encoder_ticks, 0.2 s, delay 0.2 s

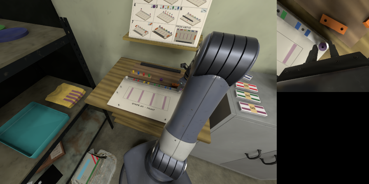R joints 43 28 91 11 54 112, 411 -284 61, 19 2 -98, 32 -95 4, 35. Torso joints 379. Base. Camera 15 131 601, 63 -18 -76, -28 -96 0
2540,2365,3087,2171,2663,3323,35,379,0,0,2048

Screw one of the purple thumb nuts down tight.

2493,2407,3017,2052,2765,3343,35,379,0,0,2048
